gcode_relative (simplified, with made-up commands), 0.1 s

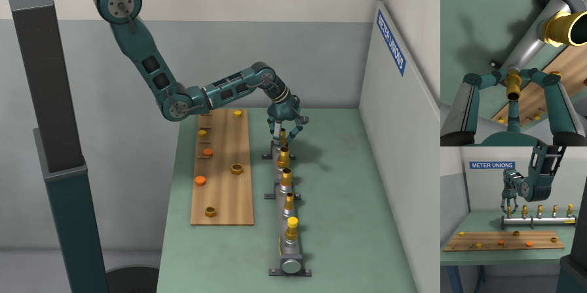R 536 -30 928, 0 0 -100, -96 27 0, 26, tips 0 -22 152, 18 10 153, -19 11 152. Base. Camera -158 -1288 1960, 29 75 -60, 93 -36 0

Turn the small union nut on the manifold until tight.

G91 G1 X0.1 Y-0.1 Z-0.4 A0.0 B0.0 C-11.5 S10.7
